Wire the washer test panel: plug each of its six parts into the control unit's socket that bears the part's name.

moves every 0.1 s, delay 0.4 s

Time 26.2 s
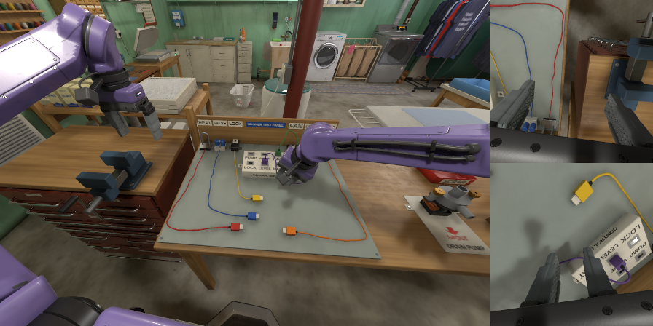C544 R532606336478594526425467557033e594525261 L426565345500600500401500516094e386540277

R514513463476524527500e542537470
R511515468476524527500e538540471
R510516472477524527500e534543470
R510517476478523525500e529543471
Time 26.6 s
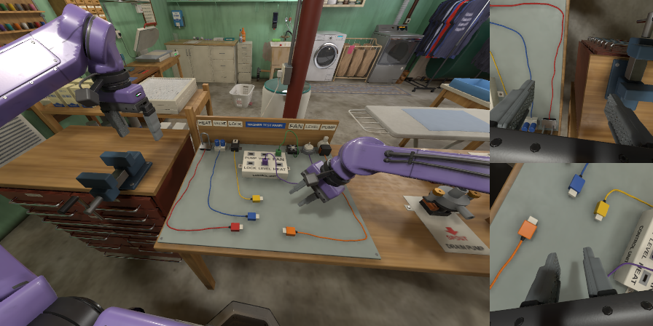C544 R540609319453588511456467583033e612534249 L426566345500600500401500516094e385540277

R509516479480520522500
R507514483484516518500
R504511488488512513500
R502506493493507508500
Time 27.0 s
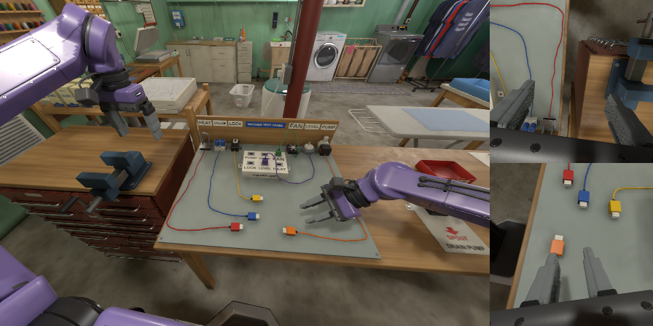C544 R543614309430571506491483598033e624548239 L426565345500600500401500516094e386540277

R501503497
hold
hold
hold
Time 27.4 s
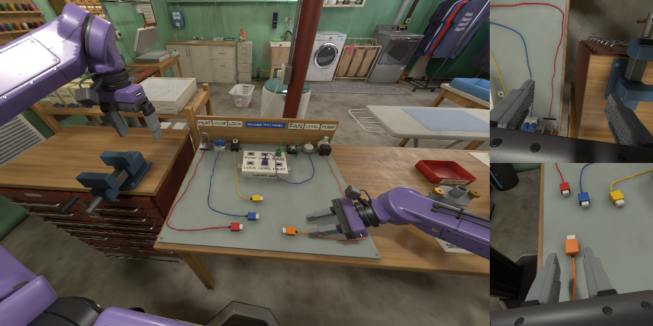C544 R545618305419558508509499600033e629558232 L426566345500600500401500516094e385540277

R491508501
R483516503
R476523504
R475523505
R478519503
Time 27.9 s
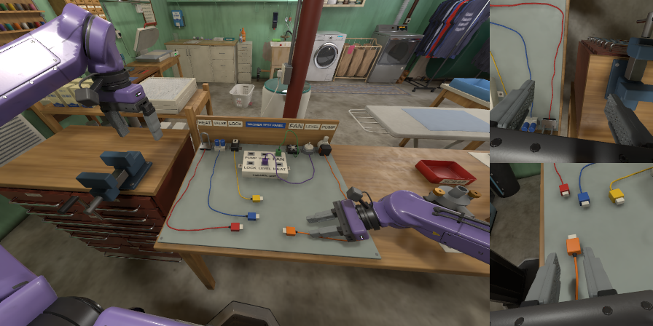C544 R545618304419558508510500600033e629558232 L426566345500600500401500516094e386540277

R483513502
R489507501
R494503501
R497501500
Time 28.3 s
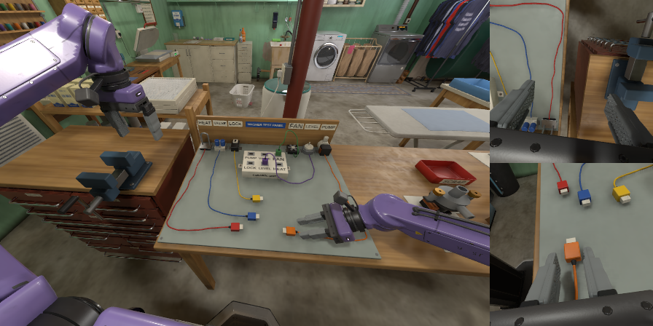C544 R538626306419558507509500600033e627556242 L426566345500600500401500516094e386540277

R499500500501501500467
hold
hold
R500500500500500500500
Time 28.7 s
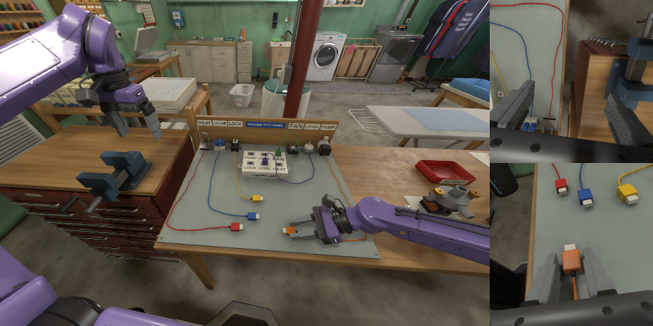C544 R534628306419558508510500600033e626556245 L426566345500600500401500516094e386540277

R500498500500499500500
R500488500502497497500
R499477502505494494500e495485498
R494471508509490489500
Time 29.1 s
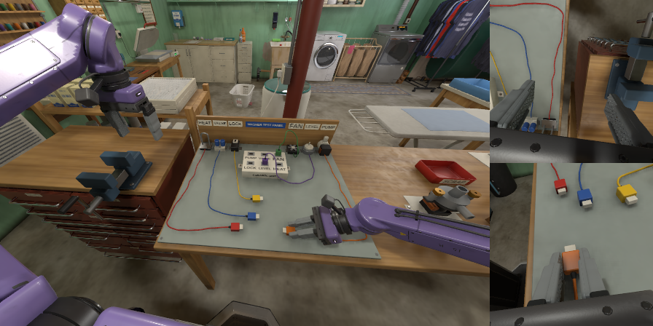C544 R534628306419558509510499599023e626556245 L426566345500600500401500516094e386540277

R488472516513486485500
R481479527516482480500
R475486537519479478500
R470490543520477476500
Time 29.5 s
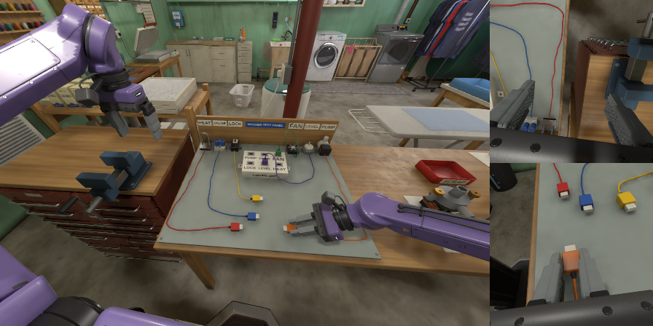C544 R533622307422562507504494600023e624552245 L426566345500600500401500516094e385540277

R468491545521477476500
R468491546521477476500
R469490547522477476500e437479532
R469490547522477475500e436484528
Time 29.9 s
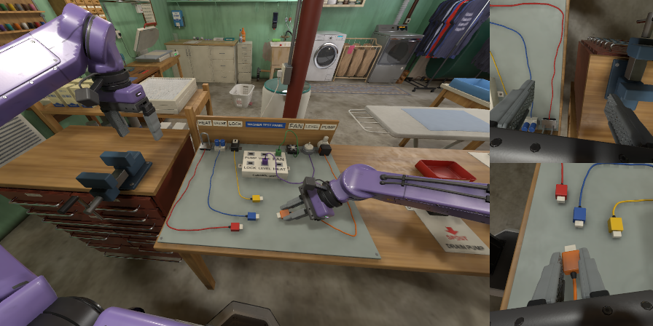C544 R526616318438579505477476594023e610538258 L426566345500600500401500516094e386540277

R470489548522477475500
R471490549522477475500
R473490550521478476500
R478492551520479477500
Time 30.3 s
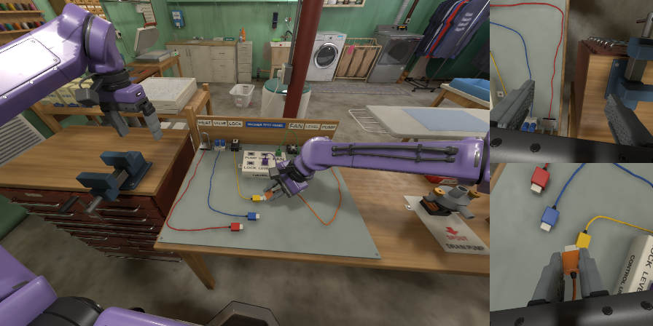C544 R515613334461591512444466576023e588529270 L426566345500600500401500516094e386540277

R484494552519480479500
R491497556518482481500e462519517
R496499561516483482500e469527520
R502501564515484483500e473533522
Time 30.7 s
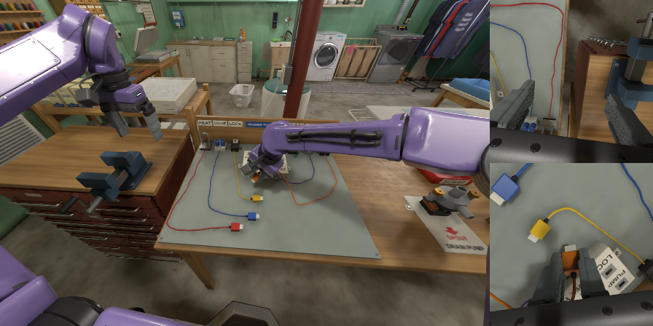C544 R505610351483595527418472549023e567528277 L426566345500600500401500516094e386540277

R506503565515485484500e475536521
R508505559514486485500e479537518
R508506551512488487500
R507509536509491490500
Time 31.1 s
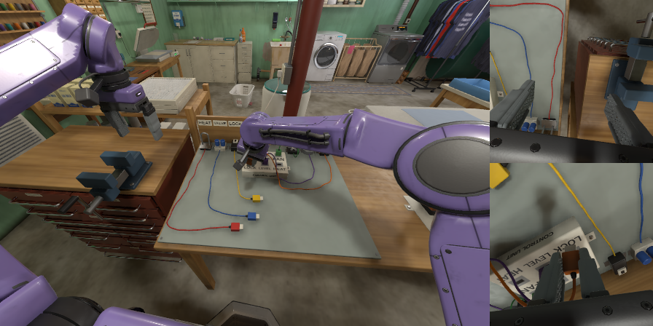C544 R502609370496590543405484525023e554537284 L426566345500600500401500516094e386540277

R506513522506495494500
R504511510504497497500
hold
hold
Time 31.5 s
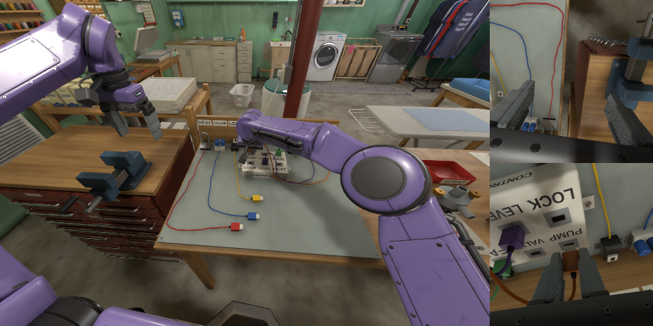C544 R504611388503584555400497509023e547549289 L426565345500600500401500516094e386539277

hold
hold
R501501500
R501503500
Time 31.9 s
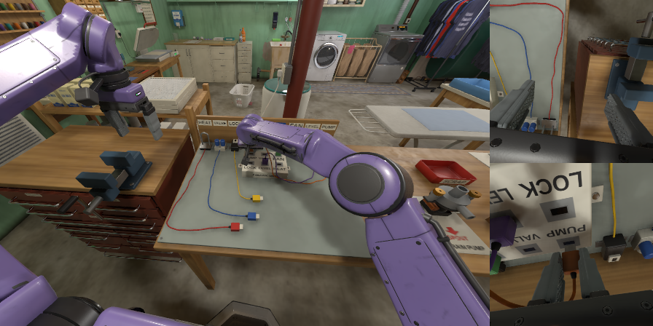C544 R505614391503582558400500507023e546551290 L426565345500600500401500516094e386539277

R501505500
R501506500
R501507500
R500507500
R500507500
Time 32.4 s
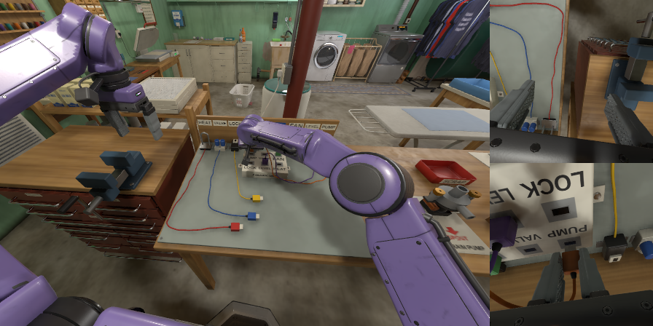C544 R505615391503582557400500507023e547551290 L426565345500600500401500516094e386539277

R501509500
R501511500
R501511500
R501511500
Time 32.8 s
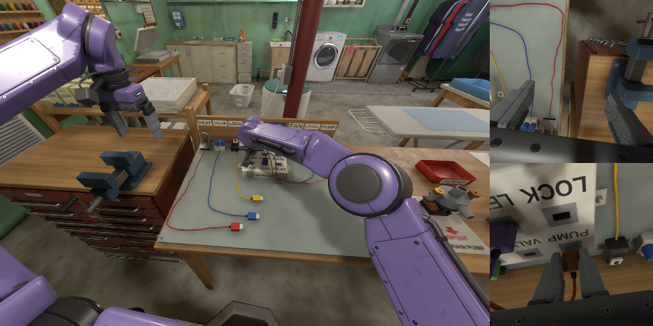C543 R505616391503581558400499507023e546552290 L426565345500600500401500516094e386540277

R501513501
R501515501
R501514501
R501516501
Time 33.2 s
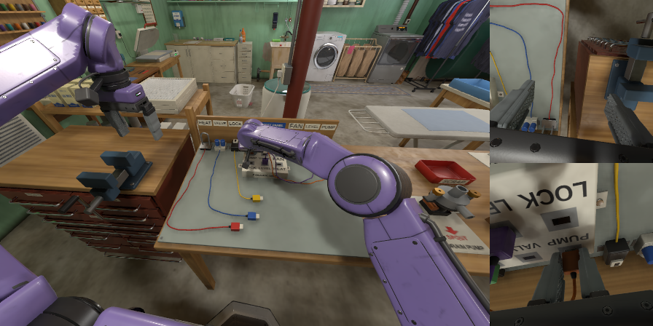C543 R505618391503581559400499507023e546552291 L426565345500600500401500516094e386540278

R501519501
R501521501
R501523501
R501503502498500500500
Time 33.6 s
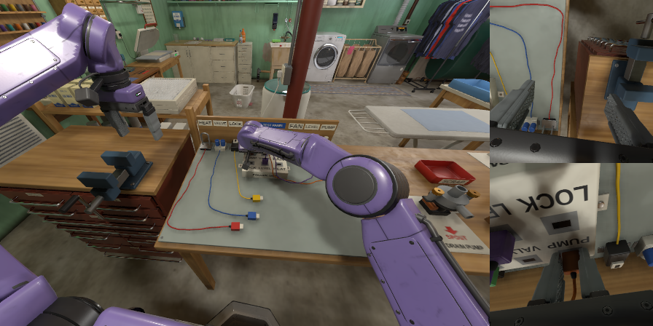C543 R505619392504580559400500506023e546553291 L426565345500600500401500516094e386540278

hold
hold
hold
hold
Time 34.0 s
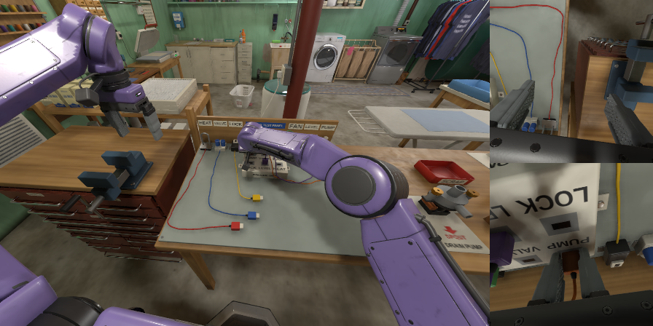C543 R505619392503580561400499507023e546552292 L426565345500600500401500516094e386540278

hold
R502501500498501499500
R502499500
hold
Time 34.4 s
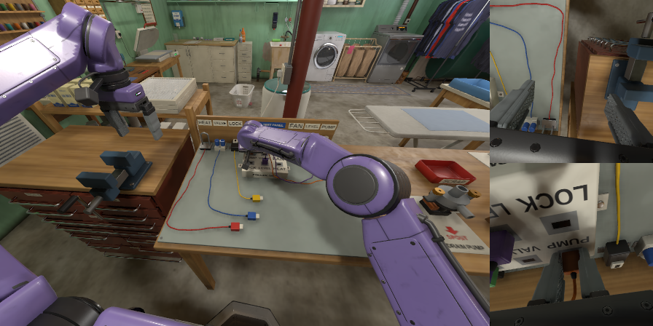C543 R505619391503581559400499507023e546552290 L426565345500600500401500516094e386539277

hold
hold
hold
L501501500500502500500
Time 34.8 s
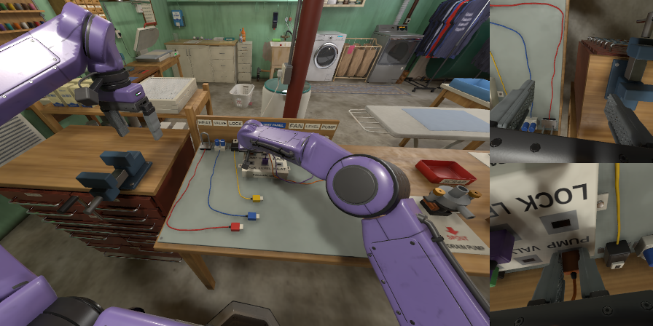C544 R505618391504582558400499507023e546552290 L426565345500600500401500516094e386539277

L502503501500506499500
L504506501500512499500
L506509502500518498500
L508512502500523498500
L509515503500528497500
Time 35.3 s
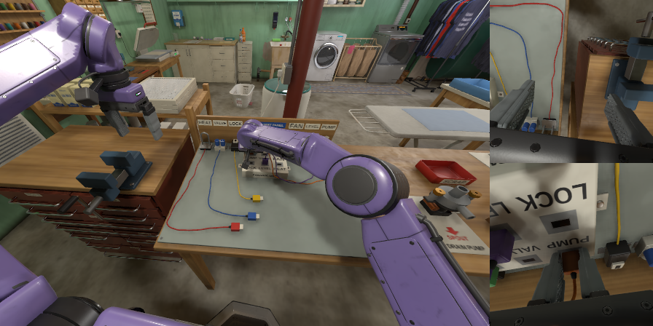C544 R505618391504582558400499507023e546552290 L426566345501600500402501519094e386540277

L511518503501534496500
L512520503502539495500
L515522502503543494500
L516523502503547494500
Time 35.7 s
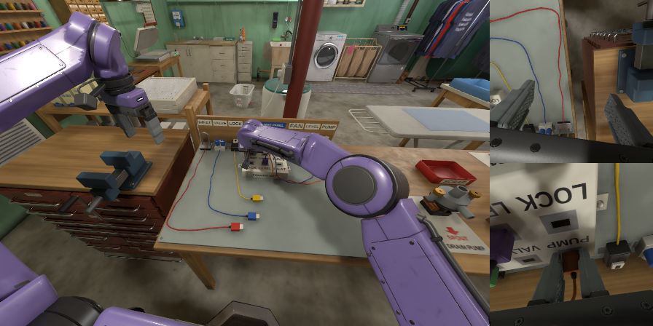C544 R505618391504582558400499507023e546552290 L428570346503600499410503543094e385541278

L518525501504550493500
L520525501506553491500e494518506
L522526500508556489500
L523526499510558488500
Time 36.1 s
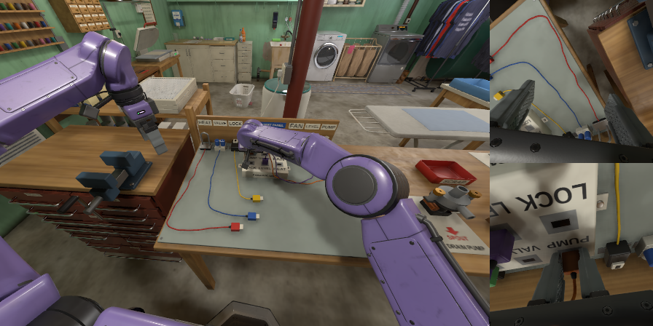C544 R505618391504582558400500507023e546552290 L433577347509600499441506581094e384545279

L525526497512560488500
L526525496514560487500
L527524495517561486500
L527523494519560484500
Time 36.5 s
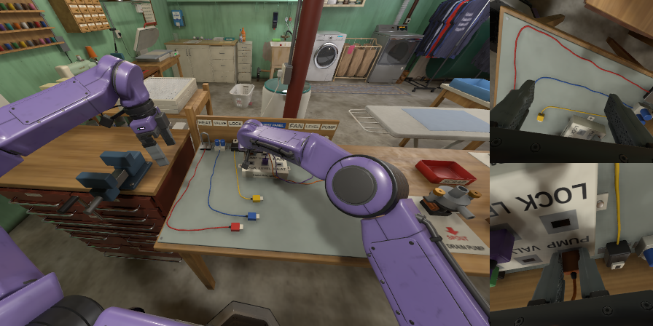C544 R505619391504582558400500507023e546552290 L440586347520598498504501600094e382551281

L528521492521559483500
L527519491523557483500e492521498
R502499500500500500500 L527517491526555483500e492521497
L526515491528552483500
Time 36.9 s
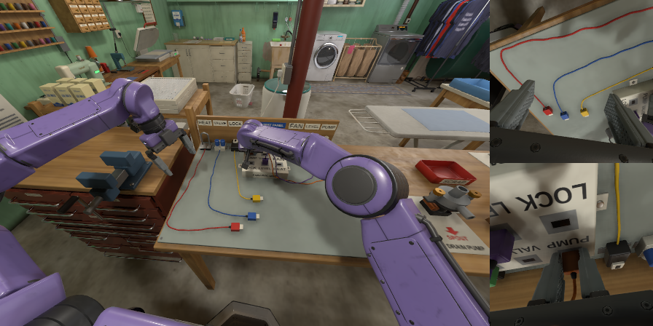C544 R505619391504582558400500507023e546552290 L449595346533594497567479571094e380556281

L525512491529549482500
L524510490530546483500
L522508491531542483500
L521506491532539484500
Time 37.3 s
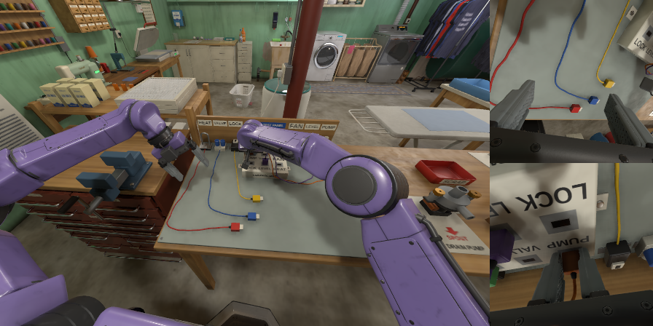C544 R505619391503582557400499507023e546552290 L458601343549587495587451506094e378563281

L519505492531535485500
L517504492531532486500
L515502493530528487500
L513501494528524488500e495512493
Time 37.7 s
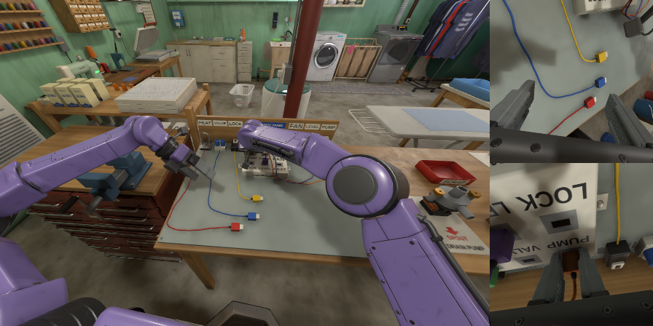C544 R505619391503582557400499507023e546552290 L466604340564577496563445445094e376567279

L512500494526521490500e496510494
L510500495524518491500e496510494
L509500496521515493500
L507500497518512494500
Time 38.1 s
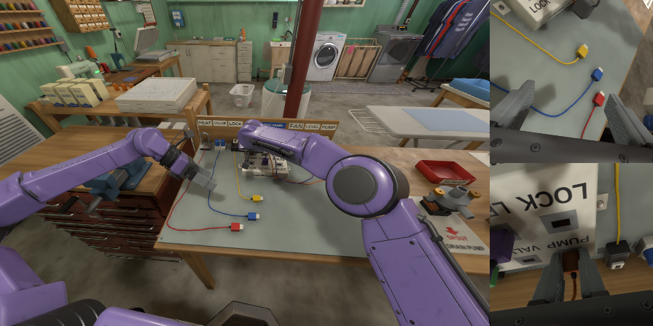C544 R505619391503582557400499507023e546552290 L471605337574567498530465411094e374571277

L506500497515510495500
L504499498512507496500
L503499499508505497500
L502499499
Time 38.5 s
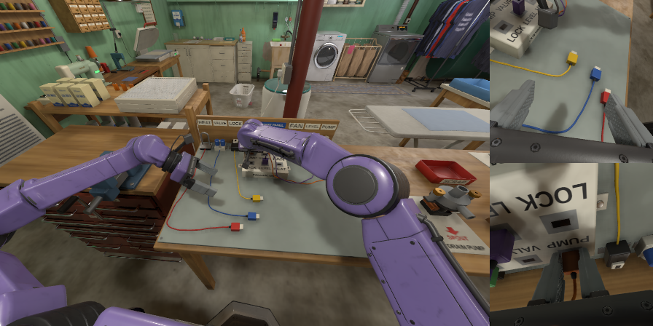C544 R505618391503582557400499507023e546552290 L474605336579561500509488401094e373573275

L502500499502501499500
hold
hold
L500500500
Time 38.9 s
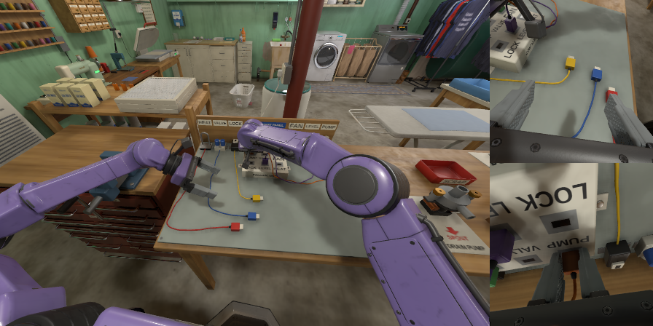C544 R505618391503582557400499507023e546552290 L475605335582557501501499400094e373574274

hold
R501499500500500499510
hold
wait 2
R500496496
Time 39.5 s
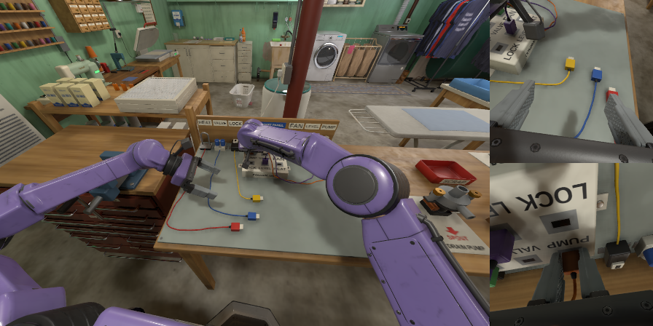C544 R505618391503582557400499507023e546552290 L475605335582557501501500400094e372574274

R500485489
R502473480499501501500 L507503500500500500460
R508465471496503505500 L523513500500500500460
R517466466491506510500 L538522501500500501460
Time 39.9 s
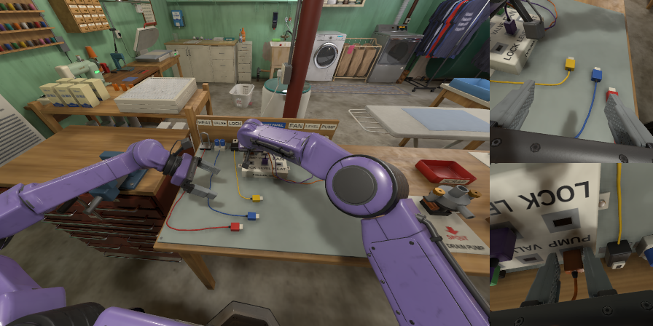C544 R505618391504582557400500507033e546552290 L475605335582557501501500400094e372574274

R531476465485510518500e551473488 L548529502500500501473
R541486467479514524500e563487492 L552531502
R548492468475516528500e570499494 L552532502
R550494467473517529500e569506492 L549531501
